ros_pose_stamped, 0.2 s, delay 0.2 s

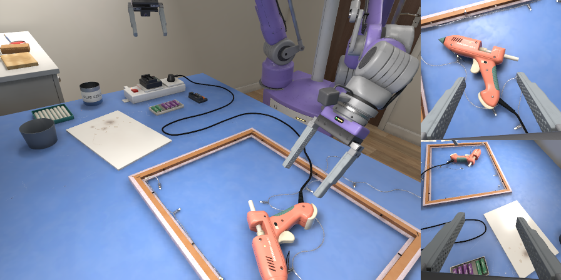R 551 -211 301, 27 75 -60, 94 -33 1, 80. L 539 403 141, 46 -11 -88, -19 -98 3, 80. Camera 941 599 484, -52 -65 -55, -79 61 4
right_pose: {position: {x: 0.5511, y: -0.2112, z: 0.3012}, orientation: {x: -0.728, y: -0.521, z: -0.366, w: 0.254}}
right_gripper: {position: 0.0800}
left_pose: {position: {x: 0.5388, y: 0.4030, z: 0.1408}, orientation: {x: 0.965, y: -0.090, z: 0.243, w: 0.037}}
left_gripper: {position: 0.0800}

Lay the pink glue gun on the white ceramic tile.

right_pose: {position: {x: 0.5509, y: -0.2112, z: 0.3012}, orientation: {x: -0.727, y: -0.521, z: -0.366, w: 0.255}}
left_pose: {position: {x: 0.5519, y: 0.4112, z: 0.1193}, orientation: {x: 0.971, y: -0.080, z: 0.226, w: 0.022}}
